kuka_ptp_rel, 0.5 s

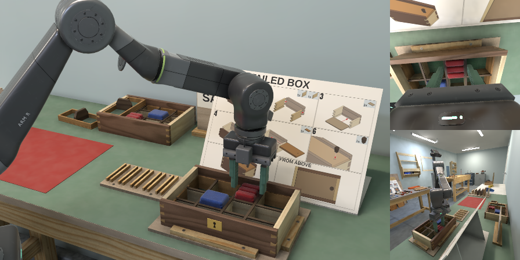R joints -2 53 57 0 70 -43, 696 -47 917, 0 0 -100, 70 -71 0, 59. Torso joints 431. Base. Camera 284 -919 1504, 28 86 -42, 95 -32 -2

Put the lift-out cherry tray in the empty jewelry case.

PTP_REL {A1 -6.31, A2 -5.48, A3 5.42, A4 0.01, A5 0.06, A6 6.79}
GRIP(55.7)
